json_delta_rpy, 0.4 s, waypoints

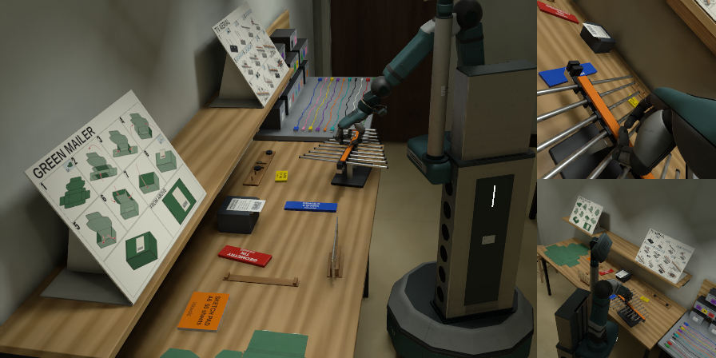R 112 422 143, -1 0 -100, 18 98 0, 4, tips 17 33 107, 18 59 108, 7 43 67. Base. Camera -1791 971 1025, 88 -12 -45, -16 -98 -7

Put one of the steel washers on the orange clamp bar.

{"arm": {"position": {"x": -0.1, "y": 0.4, "z": -4.9}, "grip": 0.01, "thumb": {"thumb_x": 0.0, "thumb_y": 2.5, "thumb_z": -1.5}, "index": {"index_x": 1.0, "index_y": -3.2, "index_z": -2.1}, "middle": {"middle_x": 0.0, "middle_y": 0.6, "middle_z": -0.3}}}
